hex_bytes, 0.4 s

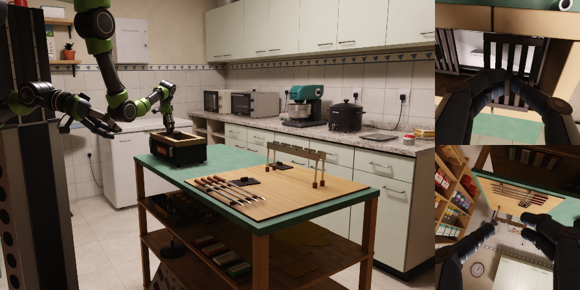R -311 151 981, 75 60 28, -56 34 75, 34, tips 0 -26 146, 12 25 147, -12 25 147. L -275 287 1847, 13 99 -7, -51 13 85, 2, tips 0 10 144, 12 -9 146, -12 -9 146. Base. Camera 440, 0 20 98, 100 2 0

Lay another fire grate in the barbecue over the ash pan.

7FC802802800800800BBC8008008008008008008008008007F980983381A8557FBFFF800800800800800800800800800800800800
